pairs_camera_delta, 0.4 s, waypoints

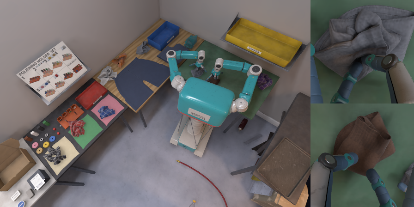R 589 -262 1711, 9 45 89, -43 -79 44, 20, tips 0 -17 123, 95 0 110, 0 17 123, -95 0 110. L 460 -370 1836, 7 45 89, -47 80 -36, 4, tips 0 8 123, 91 0 113, 0 -9 123, -96 0 108. Base. Camera 2350, -8 -45 -89

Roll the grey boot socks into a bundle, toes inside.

R: grip=+1 thumb thumb_x=+0 thumb_y=+0 thumb_z=+0 index index_x=+1 index_y=+0 index_z=-1 middle middle_x=+0 middle_y=+0 middle_z=+1 ring ring_x=-2 ring_y=+0 ring_z=-2 | L: position x=-6 y=+23 z=+4 rotation rx=-0.1 ry=+0.0 rz=+0.0 grip=+1 thumb thumb_x=+0 thumb_y=+0 thumb_z=+0 index index_x=+3 index_y=+0 index_z=-3 middle middle_x=+0 middle_y=+0 middle_z=+0 ring ring_x=+1 ring_y=+0 ring_z=+0 | base forward=+0 left=+0 turn_left=+0.0
